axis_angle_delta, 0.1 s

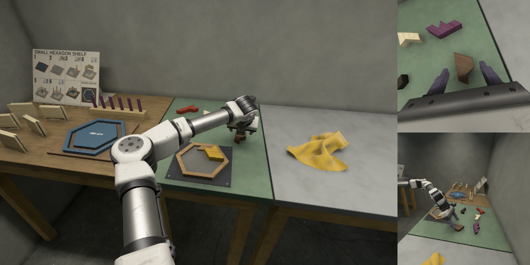R 855 -361 55, 53 -30 -79, -50 -87 0, 72. Base. Camera 255 -22 530, 78 -20 -59, -25 -97 0

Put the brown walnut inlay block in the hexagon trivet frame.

position: 0.0 0.0 0.0; rotation: -0.37 -0.01 -0.93 0.4
